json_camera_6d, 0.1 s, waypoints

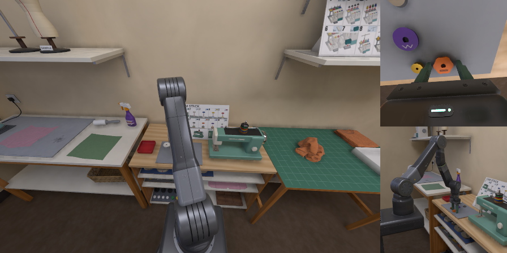R -38 233 930, 0 79 61, 100 3 -5, 63. Base. Camera 776, 0 -79 -62
{"arm": {"position": [-0.038, 0.233, 0.930], "rotation": [0.057, -0.610, 0.790, 0.998, 0.034, -0.045], "gripper": 0.063}, "base": [0.000, 0.000, 0.000]}

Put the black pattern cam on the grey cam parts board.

{"arm": {"position": [-0.039, 0.209, 0.911], "rotation": [0.043, -0.609, 0.792, 0.999, 0.025, -0.035], "gripper": 0.063}, "base": [0.000, 0.000, 0.000]}
